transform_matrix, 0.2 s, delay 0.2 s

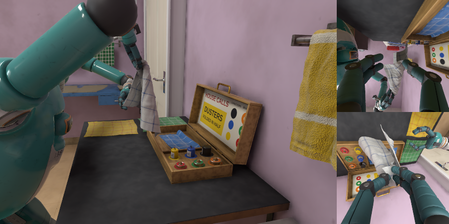R 424 39 368, 38 37 -85, -18 93 33, 0, tips 0 -7 147, 12 4 147, -12 5 148. L 417 237 167, -1 -94 -35, 100 0 -1, 42, tips 0 30 145, 12 -29 147, -12 -29 146. Base. Camera 313 -822 413, 25 94 -25, 97 -25 2
right matrix: -0.907 -0.182 0.379 0.424 -0.030 0.927 0.374 0.039 -0.419 0.328 -0.846 0.368; gripper: 0.000; thumb: 0.000 -0.007 0.147; index: 0.012 0.004 0.147; middle: -0.012 0.005 0.148
left matrix: -0.004 1.000 -0.005 0.417 0.346 -0.003 -0.938 0.237 -0.938 -0.005 -0.346 0.167; gripper: 0.042; thumb: 0.000 0.030 0.145; index: 0.012 -0.029 0.147; middle: -0.012 -0.029 0.146
base: 0.000 0.000 0.000

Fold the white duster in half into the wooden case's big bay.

right matrix: -0.946 0.049 0.321 0.424 0.180 0.902 0.393 0.037 -0.270 0.429 -0.862 0.367; thumb: 0.000 0.003 0.142; index: 0.012 -0.002 0.144; middle: -0.012 -0.003 0.144
left matrix: -0.004 1.000 -0.005 0.417 0.346 -0.004 -0.938 0.237 -0.938 -0.005 -0.346 0.167
